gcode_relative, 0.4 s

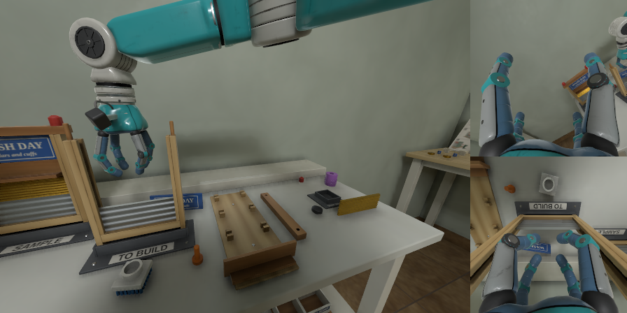R 537 -47 199, 2 0 -100, 88 47 2, 39, tips 0 -26 123, 26 0 123, 0 26 123, -26 0 123. L 388 324 533, 93 -36 -7, -36 -93 8, 126, tips 0 73 123, 73 0 123, 0 -73 123, -73 0 123. Base. Head -34 17. Camera 153 -53 319, 79 -54 -30, -57 -82 0

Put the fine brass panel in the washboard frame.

T1 G91 G1 X-8.7 Y-20.8 Z88.9 A0.2 B-0.7 C-0.2 S39.5
